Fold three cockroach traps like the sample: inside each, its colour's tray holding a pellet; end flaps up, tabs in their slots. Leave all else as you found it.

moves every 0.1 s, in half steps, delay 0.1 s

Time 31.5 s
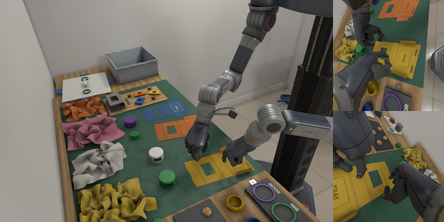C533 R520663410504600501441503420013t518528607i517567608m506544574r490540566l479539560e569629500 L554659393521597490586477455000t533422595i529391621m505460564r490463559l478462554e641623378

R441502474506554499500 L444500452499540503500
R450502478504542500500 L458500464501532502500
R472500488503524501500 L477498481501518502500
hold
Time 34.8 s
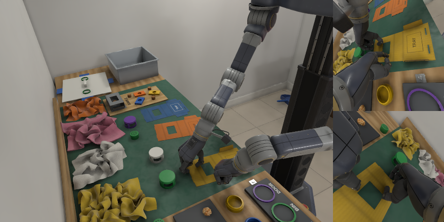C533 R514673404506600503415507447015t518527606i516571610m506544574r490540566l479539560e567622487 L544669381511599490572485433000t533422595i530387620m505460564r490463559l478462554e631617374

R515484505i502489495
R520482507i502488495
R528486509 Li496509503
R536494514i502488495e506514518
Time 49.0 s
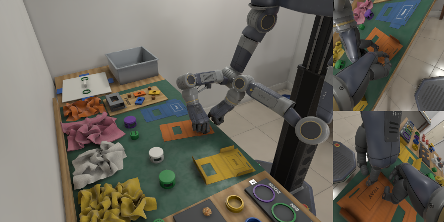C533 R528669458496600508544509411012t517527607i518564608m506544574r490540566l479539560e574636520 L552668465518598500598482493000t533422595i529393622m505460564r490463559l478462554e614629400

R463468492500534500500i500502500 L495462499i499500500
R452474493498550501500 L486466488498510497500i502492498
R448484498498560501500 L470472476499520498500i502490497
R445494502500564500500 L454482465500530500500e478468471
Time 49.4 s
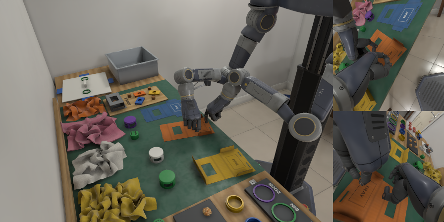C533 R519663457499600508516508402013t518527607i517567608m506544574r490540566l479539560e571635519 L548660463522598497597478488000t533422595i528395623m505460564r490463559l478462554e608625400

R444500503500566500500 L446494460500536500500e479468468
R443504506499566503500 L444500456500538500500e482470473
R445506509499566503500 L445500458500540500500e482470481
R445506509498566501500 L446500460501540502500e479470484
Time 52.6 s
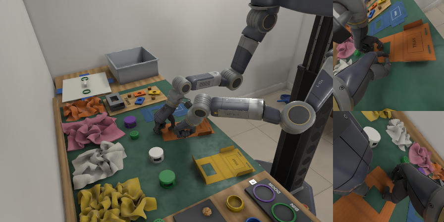C533 R488673463506600503410506457016t518527607i516572610m506544574r490540566l479539560e573635514 L514669441510599489564485425000t533422595i530387620m505460564r490463559l478462554e594612396

R511488503i502488495 Li497508503
R516486504i502487495 Li497507503
R522486506i503487494 Li497508503
R531488505i503486494
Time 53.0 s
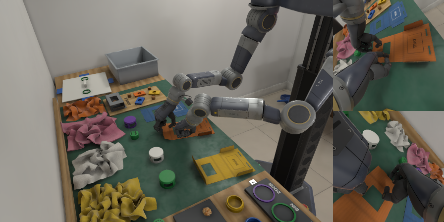C533 R489669464505600502410506458016t518527607i517571609m506544574r490540566l479539560e573635515 L514669441510599489564485424000t533422595i530388621m505460564r490463559l478462554e594611395

R538496510i503486494
R542506512 Li497508503
R540512516i500495499
R532514516i499500500 Li497509503
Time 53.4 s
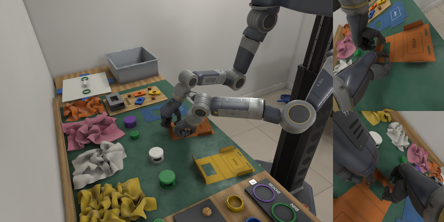C533 R496667466506600502410506457008t518527607i520557602m506544574r490540566l479539560e577637517 L514669442510599488564485425000t533422595i529388621m505460564r490463559l478462554e594611396

R527518514i499502502
R520524511i499504503
R516526507i499505503 Li497510503
R504500502i498507504 Li497511503
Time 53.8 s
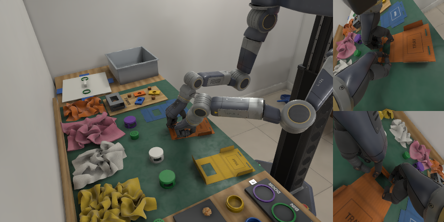C533 R502671468506600503410507457009t517527607i519558603m506544574r490540566l479539560e584639519 L514669442510599488564485425000t533422595i529388621m505460564r490463559l478462554e594611396

R493468500i498507505 L507524496
R487446501i498507505 L500506504i497511504
R489442502500498500500i498506504 L494484510i498511504
R510460497498484501500i500502501 L496470509i498510503
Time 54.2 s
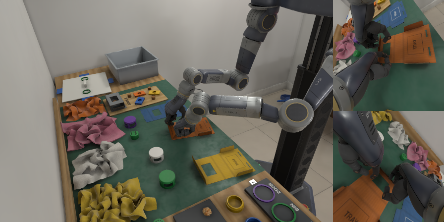C533 R501664468506600503410507457013t518527607i517567609m506544574r490540566l479539560e582639519 L514668443512598487563482425000t533422595i528392622m505460564r490463559l478462554e593610396

R534484491497468502500i500499499 L500458504494498497500i500501500
R547496489495452503500i501498498 L510446501496488498500i502493498
R547498489493442504500 L521440497497476499500i502491497
R545500490493438504500i500499499 L548458491500466500500e531508461
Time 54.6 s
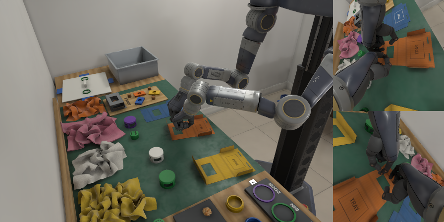C533 R507660466504600501426504433014t518527607i517567608m506544574r490540566l479539560e583639520 L514658443516597484568478430000t533422595i527395623m505460564r490463559l478462554e590606396

R542502489495438503500 L574480484500458500500i501497499e554526454
R541502487495436503500 L589492482499454498500e566538462
R542500489492436502500 L592498483499454498500e569544471
R543500491492438502500 L592500483500454500500e572546481
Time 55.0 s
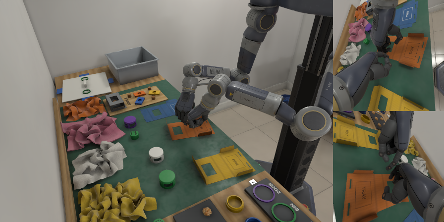C533 R516661463501600498465498406013t518527607i517567608m506544574r490540566l479539560e585639522 L530653440519598489586478455000t533422595i529390621m505460564r490463559l478462554e601611387

R543500491493440504500 L590500484502456499500e573544490
R542500489495448503500 L581500487501462497500
R538500489497460502500 L566502489499472498500
R525500495498478501500 L538502494499484498500
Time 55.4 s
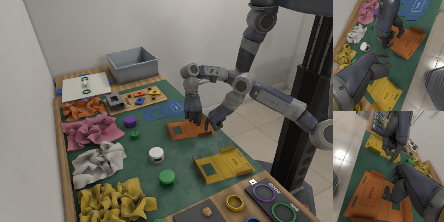C533 R525660461500600494506493400013t518527607i517567608m506544574r490540566l479539560e583639522 L548653437521598496596478483000t533422595i529390621m505460564r490463559l478462554e617621384

L515502498
L503500501
R500500500500500500500
hold
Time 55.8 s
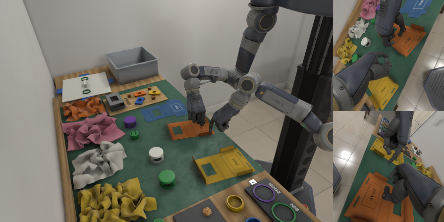C533 R527661460501600493512493401013t518527607i517567608m506544574r490540566l479539560e583639522 L551653436522597497597478487000t533422595i529390621m505460564r490463559l478462554e621623385

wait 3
R501498502
hold
hold
R503500501
B500498501
B499492503
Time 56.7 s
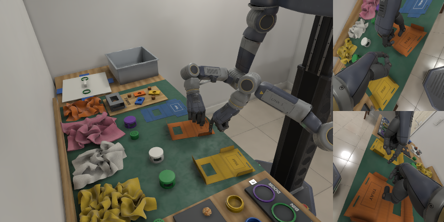C533 R527660460501600493513493401013t518527607i517567608m506544574r490540566l479539560e583639522 L551653436522597497597477487000t533422595i529390621m505460564r490463559l478462554e620623385

B497482505
B496472508
B495464511
B494456513
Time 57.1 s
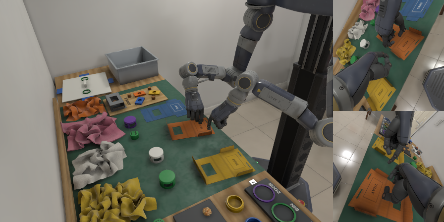C533 R525660466500600493515493401013t518527607i517567608m506544574r490540566l479539560e580639528 L550654443522597498597478489000t533422595i529390621m505460564r490463559l478462554e620623391

B493450515
B492444517
B491440518
B491436519
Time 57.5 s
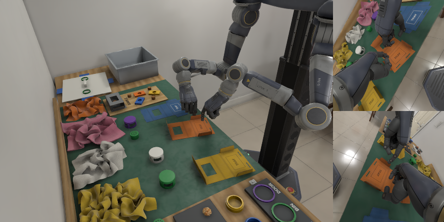C533 R519661483501600493519493402013t518527607i517567608m506544574r490540566l479539560e572639546 L545654461522597499597478494000t533422595i529390621m505460564r490463559l478462554e618623411

B491434520
B491433520
B492434520
B492436520
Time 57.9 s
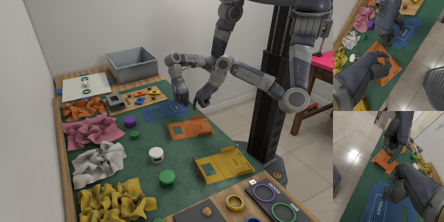C533 R511661504501600493525493403013t518527607i517567608m506544574r490540566l479539560e560639570 L538653484523597500597477500000t533422595i529390621m505460564r490463559l478462554e614623438

B492439519
B492443517
B493449515
B494456513
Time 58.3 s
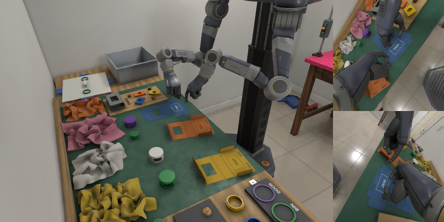C533 R502661523502600493531493405013t518527607i517567608m506544574r490540566l479539560e547639591 L530653503523597501597477505000t533422595i529390621m505460564r490463559l478462554e609623463

R503498498 B495464511
B496472509
B497480506
B498490503
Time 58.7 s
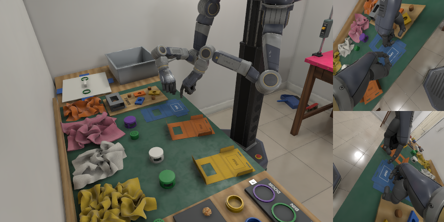C533 R497660533502600493534493406013t518527607i517567608m506544574r490540566l479539560e538639604 L525654514523597502597477508000t533422595i529390621m505460564r490463559l478462554e605623478

hold
hold
hold
hold
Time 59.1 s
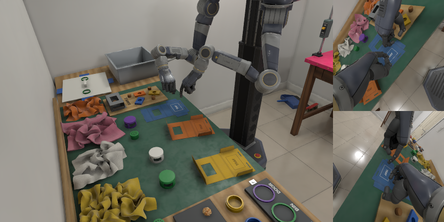C533 R497660533502600493534493406013t518527607i517567608m506544574r490540566l479539560e537639606 L525654515522597502597477508000t533422595i529390621m505460564r490463559l478462554e604623480

hold
R499520503 L500522504
R498542501 L500546504
R498552501 L501554502
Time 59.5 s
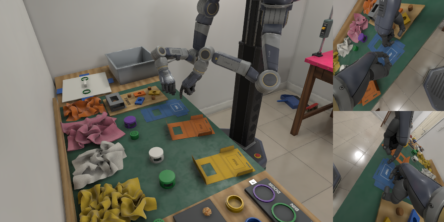C533 R496664533502600493534493406013t518527607i517567608m506544574r490540566l479539560e538639606 L525657515523597502597477508000t533422595i529390621m505460564r490463559l478462554e605624480

R498548501500498500500 L501552502
R501538502 L504542502
R501524502 L507532500
R501514502 L513528499e519506505
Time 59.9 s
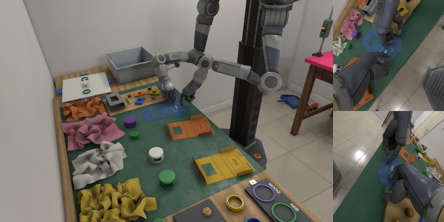C533 R496673533503600493535493406013t518527607i517567608m506544574r490540566l479539560e540640607 L525667516522597502597478508000t533422595i529391621m505460564r490463559l478462554e609628484

R502508499 L518534499
R502506492 L514532496
R504506486 L508530498
R504506484
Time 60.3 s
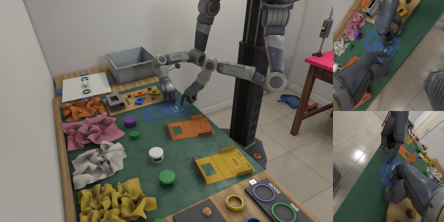C533 R496674533502600493535493406013t517527606i517566607m506544574r490540566l479539560e540639607 L527669515516599502598484508000t533422595i529386619m505460564r490463559l478462554e614629486

R504504484 Li499505502
R505502488t500502500 Li499505502
R504500491t499503499 Li500506502
R504498491t499504499 Li500506503
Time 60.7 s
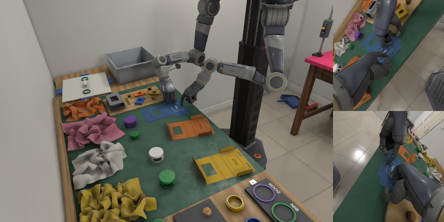C533 R497674531502600493534493406016t518525607i517567608m506544574r490540566l479539560e539639606 L526669516515599502598485508000t533422595i528387620m505460564r490463559l478462554e615630486

hold
R505496493t499506498 Li500506503
R502494492t499507497 L508526498i500507503
R502492492
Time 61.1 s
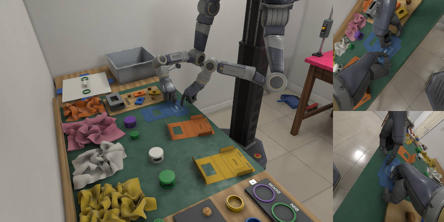C533 R497673531502600494534493406017t517523608i517567608m506544574r490540566l479539560e539639606 L526669516515599502599485508000t533422595i529388621m505460564r490463559l478462554e615630486

R503490489t499508496
R506488483t499509495
R511488475t499510495 Li500508503
R514494469t500510495
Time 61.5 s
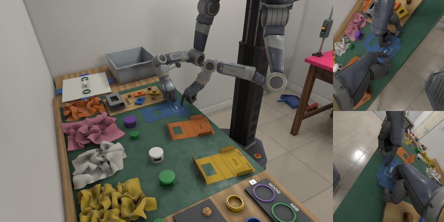C533 R497671530502600494534493406016t516524607i517567608m506544574r490540566l479539560e538639606 L526669515515599502598485509000t533422595i528388621m505460564r490463559l478462554e615630486

R515502466t501510495 Li502509503
R512514472t501507498
R506514483
R502512492t501500501 Li500510503
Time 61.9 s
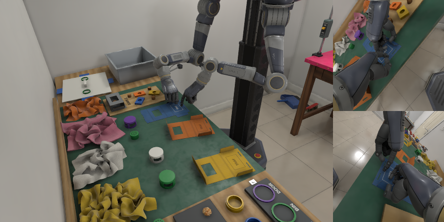C533 R500672524502600494535493407006t517534602i517567608m506544574r490540566l479539560e537639604 L526669515515599503598485509000t533422595i530388621m505460564r490463559l478462554e615630486

R502510496t501498502 Li500509503
R500498500t501495504
R499484505t501495504 L508522502499500482500i500510503
R495472507t500495504 L498504501i500511503
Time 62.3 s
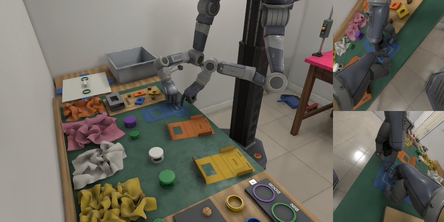C533 R500672523502600493535493407008t518532604i517567608m506544574r490540566l479539560e537639604 L526669515515599503598485509000t533422595i529388621m505460564r490463559l478462554e615630486

R497470502t500496502 L486482499
R501470474503496501500t500497502 L488468500
R507470445506488503500t500498500 L499462503i499500500
R513472432507484505500t499500500 Li500493498
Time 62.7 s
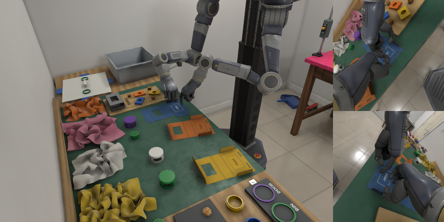C533 R499666520502600495537495407013t518527607i517567608m506544574r490540566l479539560e534638602 L524664515521598502597478509000t533422595i529399624m505460564r490463559l478462554e608627484

R516478428510480506500 L506496503i500492498
R520488428511478507500 L505504504
R524498430510480506500 L503504505
R525504439507484505500
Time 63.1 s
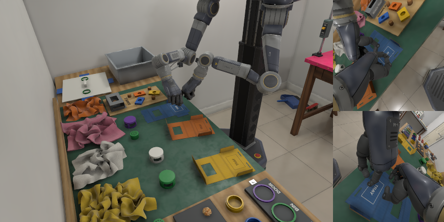C533 R502662504498600504551504414013t517527607i517567608m506544574r490540566l479539560e523630590 L525663515522597502597477509000t533422595i529391622m505460564r490463559l478462554e607626483

R523504449505488504500
R515502470502492503500
hold
hold
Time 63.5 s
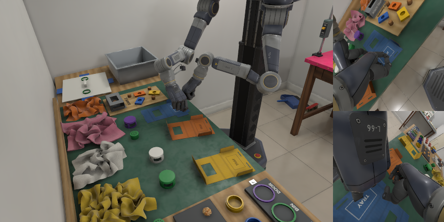C533 R506663495495600507558509419013t517527607i517567608m506544574r490540566l479539560e520624580 L525663515523597502597477509000t533422595i529391622m505460564r490463559l478462554e607626483

hold
hold
R504516500 L503510498500498500500
R506532499500498500500 L507520496500496500500
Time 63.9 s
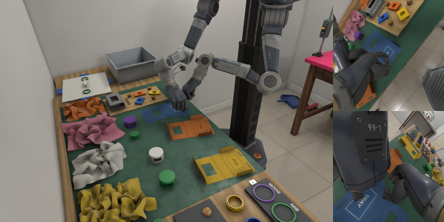C533 R506663495495600507558509419013t517527607i517567608m506544574r490540566l479539560e520624580 L525663515523597502597477509000t533422595i529391622m505460564r490463559l478462554e607626483

R506538499 L510526497
R506536499500498500500 L511528498e516506504
R504530500 L512528500
R501524502 L516534500
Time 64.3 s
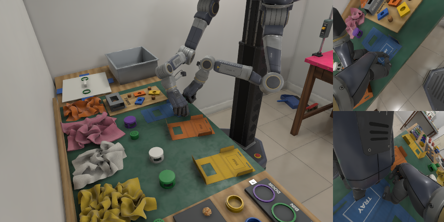C533 R507672494495600507559509420013t517527607i517567608m506544574r490540566l479539560e522625580 L526667515521598503597479510000t533422595i529390621m505460564r490463559l478462554e611628485

R498516501 L513534499i499501500
R496510500 Li499503501
R494506506
R491506512 Li499503502
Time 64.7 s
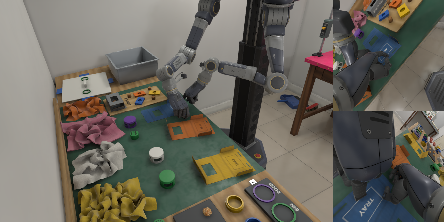C533 R507674494495600507559508420013t517527607i517566607m506544574r490540566l479539560e522625579 L528669515516599503598484510000t533422595i529386619m505460564r490463559l478462554e616630487

R490506518 Li499503502
R491504519i500500501 Li499504502
R494502513 Li498506503
R496500509 Li498507503
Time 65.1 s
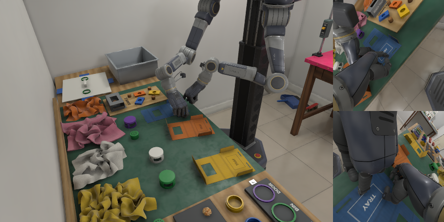C533 R506674497495600506559508419014t517527607i517570608m506544574r490540566l479539560e522626581 L528669515515599503598485510000t533422595i530387620m505460564r490463559l478462554e616630487

R495498507i500496500 Li498507503
R497498506i501495499
R497496506i501494499
R497496506i501493498 Li498507502
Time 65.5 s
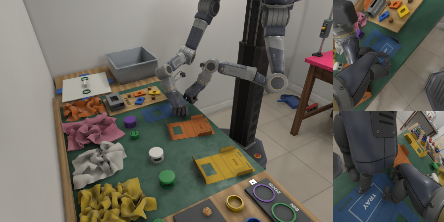C533 R506673497495600507559509419015t517527607i517571609m506544574r490540566l479539560e522626582 L527669515515599503598485510000t533422595i530388621m505460564r490463559l478462554e616630487

R497494506i501492497
R495492507 Li497508503
R492492514i502491496 Li497509503
R490492522i502490496
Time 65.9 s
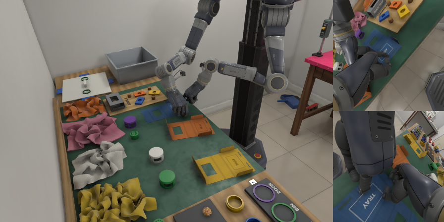C533 R506671497495600507559509420015t517527607i516571610m506544574r490540566l479539560e522626582 L527669515515599503598485510000t533422595i529388620m505460564r490463559l478462554e616630487

R487496529i502489495
R487506533i502488495 Li497510504
R486518531i502490497
R491518519i500497501
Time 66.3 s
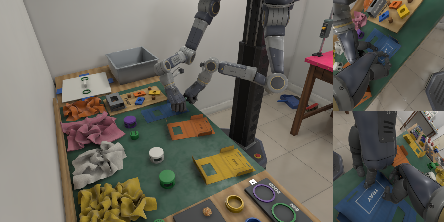C533 R504670502495600507559508419010t517527607i519560604m506543574r490540566l479539560e522627584 L527669515515599503598485510000t533422595i529388620m505460564r490463559l478462554e616630487

R494514510i500500501 Li498511504
R497510506i499502502
R498498501i499503503
R500484496i499504503 L506524499
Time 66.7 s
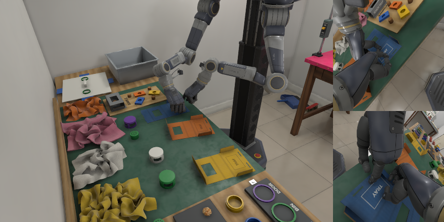C533 R503673504495600507559509420009t517528607i519560605m506544574r490540566l479539560e523629586 L527669515515599503598485510000t533422595i529389621m505460564r490463559l478462554e616630487

R500472493i499505503 L496506498i498511503
R498468492500502500500i499505502 L488484495i498511503
R481468491500516500500i499503501 L489470497
R464468486500534500500i500501500 L495462499499502494500i500499500
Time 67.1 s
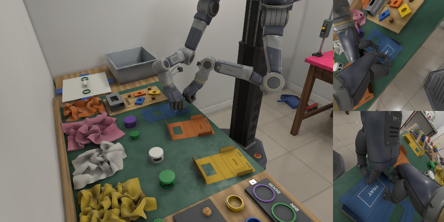C533 R502667502495600507557509418012t517528607i517566609m506544574r490540566l479539560e522628585 L525666514520598503597480510000t533422595i527399624m505460564r490463559l478462554e612629485

R452474489498550501500i500500499 L488464488498510497500i502492498
R448480494498562501500i500500499 L475470473499520498500i502491497
R442490497498566501500 L461484461499530498500e467460464
R440496500498566501500 L454496453500536500500e465458465
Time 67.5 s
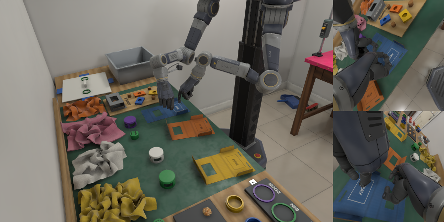C533 R491662500498600508520508402013t517528607i517566608m506544574r490540566l479539560e521627585 L521659510522597500597478500000t533422595i528392622m505460564r490463559l478462554e605624480

R439500503500566500500 L452500449500538500500
R442502504500566500500 L452500449500538500500
R443502506498566501500 L453500451501540502500
R442502508498566501500 L453500451501540502500
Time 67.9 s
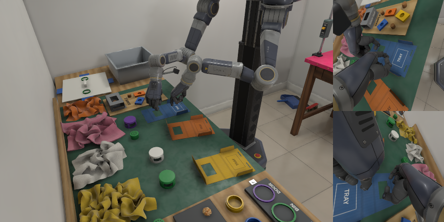C533 R478662500503600508470508405013t517527607i517566608m506544574r490540566l479539560e522628586 L510659498522597493593477472000t533422595i529390621m505460564r490463559l478462554e597615474

R441502507498566501500 L453500451500540500500
R442502504498564501500 L454500453498538501500
R445504505500554500500 L458502455499532503500
R450502506501542502500 L466502462501524502500
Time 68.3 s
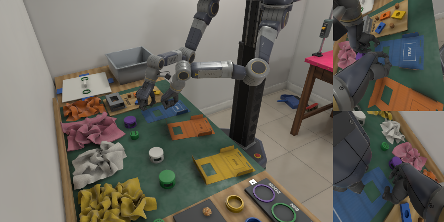C533 R465663502506600505429507430013t517527607i517566608m506544574r490540566l479539560e522627583 L499659487519597487581477446000t533422595i529390621m505460564r490463559l478462554e587607473

R470500504499524503500 L481500479498514501500
R492498502 L494498494498506501500
L503498501
hold
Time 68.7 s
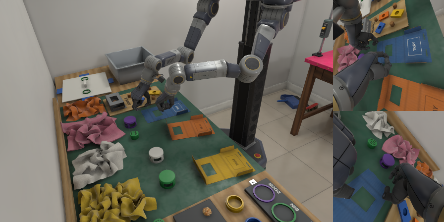C533 R459663502505600504419507441013t517527607i517566608m506544574r490540566l479539560e520625580 L494660483518597486576477439000t533422595i529390621m505460564r490463559l478462554e580603474

hold
hold
R501516502 L496524505
R503532501 L492544507e484504516
